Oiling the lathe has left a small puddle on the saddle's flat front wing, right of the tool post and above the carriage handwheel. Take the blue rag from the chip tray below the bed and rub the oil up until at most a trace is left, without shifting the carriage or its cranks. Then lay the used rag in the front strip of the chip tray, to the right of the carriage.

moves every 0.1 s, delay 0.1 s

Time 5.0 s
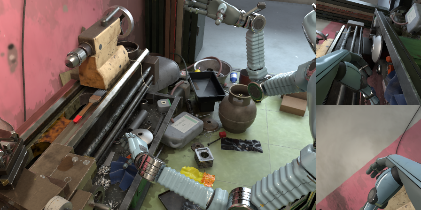C536 R547588515447505415422456546108t516523626i525655627m507655627r489656622l472656603e619676525 L478708453436576511496510401064t516451628i525371628m506370627r489370622l472367606e569687382

L493523502
L496521501
L498519500
L499517500
L500516500
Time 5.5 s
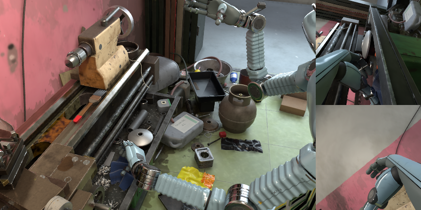C536 R547588515447506415422456546108t516523626i525655627m507655627r489656622l472656603e619676525 L475720454437577511496511401064t516451628i525371628m506370627r489370622l472367606e568687385

L500513500
L500508500
hold
hold
Lt500496500i500505500m500505500r500505500l500505500
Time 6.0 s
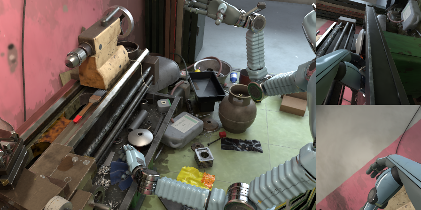C536 R547588515447506415422456546108t516523626i525655627m507655627r489656622l472656603e619676525 L475725454437577511496510401064t516451628i525371628m506370627r489370622l472367606e568687386

hold
Lt500496500i500505500m500505500r500505500l500505500
Lt500496500i500505500m500505500r500505500l500505500
Lt500496500i500505500m500505500r500505500l500505500
Lt500496500i500505500m500505500r500505500l500505500
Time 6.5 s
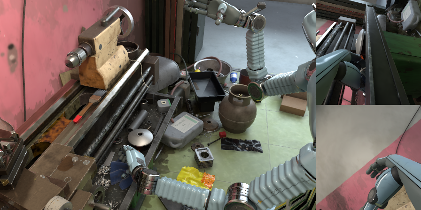C536 R547588515447505415422456546108t516523626i525655627m507655627r489656622l472656603e619676525 L475725454437577511496510401051t516446628i525378628m506378627r489378622l472375606e568687386

Lt500496499i500505500m500505500r500505500l500505500
Li500505500m500505500r500505500l500505500
Lt500496499i500505500m500505500r500505500l500505500
Lt500495500i500505500m500505500r500505500l500505500
Lt500495499i500505500m500505500r500505500l500505500
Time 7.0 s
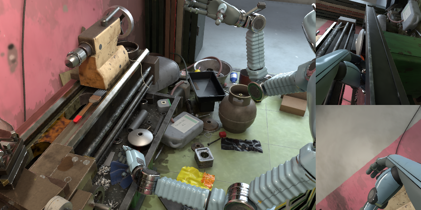C536 R547588515447505415422456546108t516523626i525655627m507655627r489656622l472656603e619676525 L475725454437577511496510401037t516439627i525386628m506385627r489386622l472383606e568687386

Lt500495499i500505500m500505500r500505500l500505500
Lt500496499i500505500m500505500r500505500l500505500
Lt500495502i500505500m500505500r500505500l500505500
Lt500495500i500505500m500505500r500505500l500505500
Lt500494499i500505500m500505500r500505500l500505500
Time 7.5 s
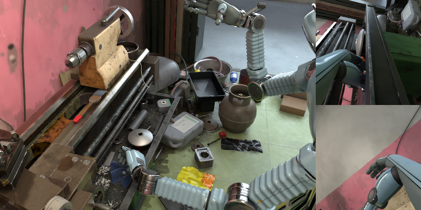C536 R547588515447505415422456546108t516523626i525655627m507655627r489656622l472656603e619676525 L475725454437577511496510401020t517431628i525394628m506393627r489394622l472391606e568687386

Li500505500m500505500r500505500l500505500
Li500505500m500505500r500505500l500505500
Li500505500m500505500r500505500l500505500
Lt499499500i500505500m500505500r500505500l501505500
Lt499495500i500505500m501505500r500504500l501506500
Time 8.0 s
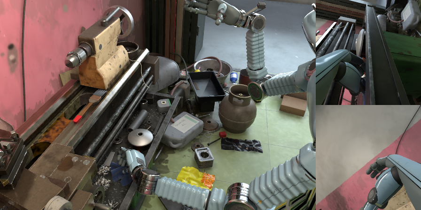C536 R547588515447505415422456546108t516523626i525655627m507655627r489656622l472656603e619676525 L475725454437577511496510401008t517425626i525401628m506401627r489401622l472399606e568687386

Li500505500m501505500r500504500l500505500
Lt500498500i500505500m500505500r500504500l500505500
Lt501496499i500505500m500506500r500504500
Lt501493498i499502499m500502499r500504500
Lt501484494i498506497m499504498
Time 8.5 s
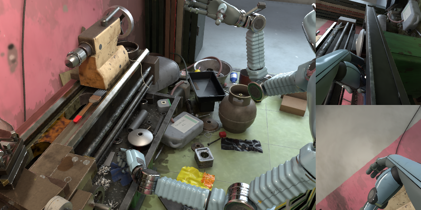C536 R547588515447505415422456546108t516523626i525655627m507655627r489656622l472656603e619676525 L475724454437577511496510401000t516424627i525407628m507407628r489408622l472407606e568687386

Lt502478491i497511495m499507497
Lt502477490i497513495
hold
Lm499509497
hold
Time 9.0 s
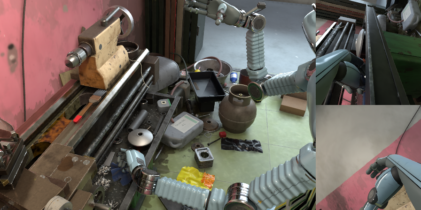C536 R547588515447505415422456546108t516523626i525655627m507655627r489656622l472656603e619676525 L475725454437577511496510401000t515421626i523406628m507406628r489410622l473407606e568687386

hold
hold
hold
hold
hold
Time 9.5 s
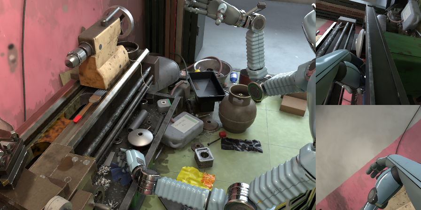C536 R547588515447505415422456546108t516523626i525655627m507655627r489656622l472656603e619676525 L475725454437577511496510401000t515421626i523406628m507406628r489410622l473407606e568687386

hold
hold
L501488498500499500500
L502475497e504503497
L503467495501497500500
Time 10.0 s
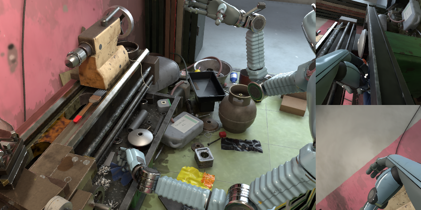C536 R547588515447505415422457546108t516523626i525655627m507655627r489656622l472656603e619676525 L475721453436577510497510401000t515421626i523406628m507406628r489410622l473407606e568687385

L502463494501495500500
L500457491502492500500
L500452489503490500500
L499449487503488501500
L497449486503486501500e501500504
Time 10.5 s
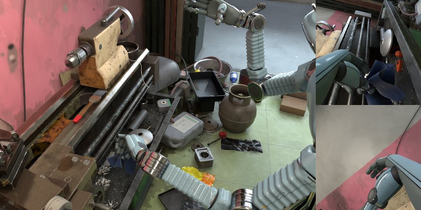C536 R547588515447505415422456546108t516523626i525655627m507655627r489656622l472656603e619676525 L476698448435576504510514401000t515421626i523406627m507406628r489410622l473407606e570689382

L495449485504485500500e499499509
L495449484504485500500e495496510
L494449483504485501500
L492449483504485501500
L491450483503486501500
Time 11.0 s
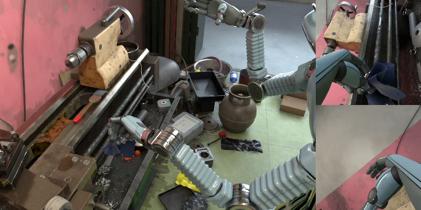C536 R547588515447505415423456546108t516523626i525655627m507655627r489656622l472656603e619676525 L473671439435576491537521409000t515421626i523406627m507406628r489410622l473407606e568687385

L490450483503487500500e480482511
L489450483502489500500e478478510
L488452483502491501500e477475507
L489459485501494501500
L491468489
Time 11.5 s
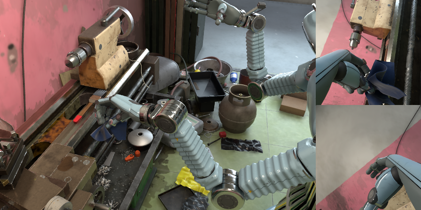C536 R547588515447505415423456546108t516523626i525655627m507655627r489656622l472656603e619676525 L467647430438576482554525420000t515421626i523406627m507406628r489410622l473407606e557676390

L495482494500499500500
hold
L500499500
L501499500
hold
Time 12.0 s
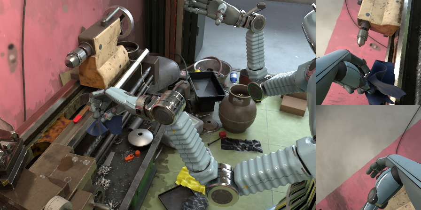C536 R547588515447505415422457546108t516523626i525655627m507655627r489656622l472656603e619676525 L465638427438576481556525421000t515421626i523406627m507406628r489410622l473407606e552670390

hold
hold
hold
hold
hold
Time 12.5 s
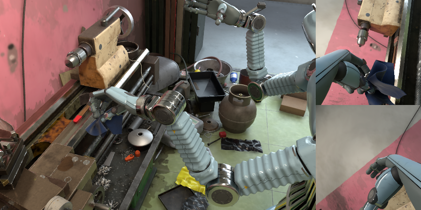C536 R547588515447505415422456546108t516523626i525655627m507655627r489656622l472656603e619676525 L465638427438576481556525421000t515421626i523406627m507406628r489410622l473407606e552670390

hold
hold
hold
hold
L492495488
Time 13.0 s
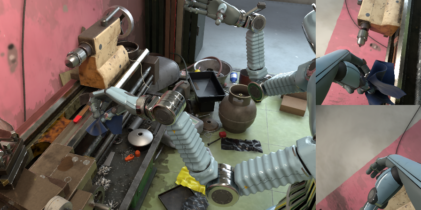C536 R547588515447505415422456546108t516523626i525655627m507655627r489656622l472656603e619676525 L465638427438576481556525421000t515421626i523406627m507406628r489410622l473407606e552670390

L483490475
L477486466
L474486462e487480483
L472487459e488479483
L472493458e490481481
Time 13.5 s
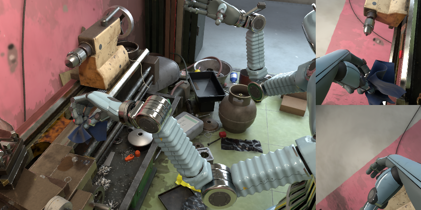C536 R547588515447505415422456546108t516523626i525655627m507655627r489656622l472656603e619676525 L454632412438576481556525421000t515421626i523406627m507406628r489410622l473407606e547663383

L475505462e496489482
L480517469
L487522480
L494523490
L498520496
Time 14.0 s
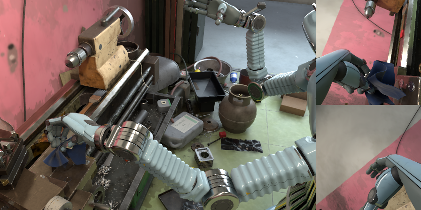C536 R547588515447506415422456546108t516523626i525655627m507655627r489656622l472656603e620676525 L443637396438576481556525421000t515421626i523406627m507406628r489410622l473407606e545658374

L499517498
L499515499
L500513499
L501512500
L500509500
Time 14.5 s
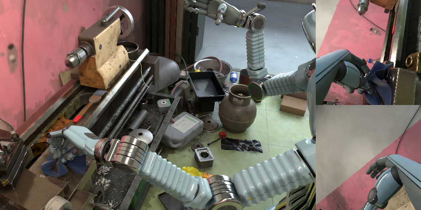C536 R547588515447506415422456546108t516523626i525655627m507655627r489656622l472656603e620676525 L442647395438576481556525421000t515421626i523406627m507406628r489410622l473407606e548664373

L500506500
hold
hold
hold
hold
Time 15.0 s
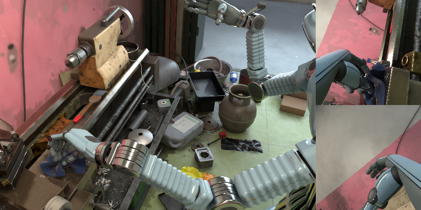C536 R547588515447505415422456546108t516523626i525655627m507655627r489656622l472656603e620676525 L442650395438576481556526421000t515421626i523406627m507406628r489410622l473407606e549665373

hold
hold
hold
hold
hold
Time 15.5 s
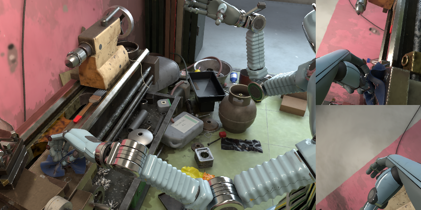C536 R547588515447505415422456546108t516523626i525655627m507655627r489656622l472656603e620676525 L442650395438576481556525421000t515421626i523406627m507406628r489410622l473407606e549665373

hold
hold
hold
hold
hold
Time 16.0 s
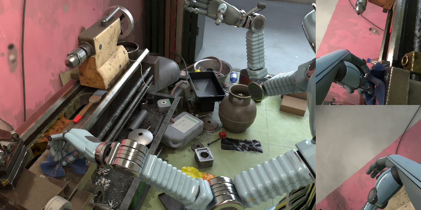C536 R547588515447505415422456546108t516523626i525655627m507655627r489656622l472656603e620676525 L442650395438576481556525421000t515421626i523406627m507406628r489410622l473407606e549665373

L502500500
L504500499
L503500497
L501499495
L496500495
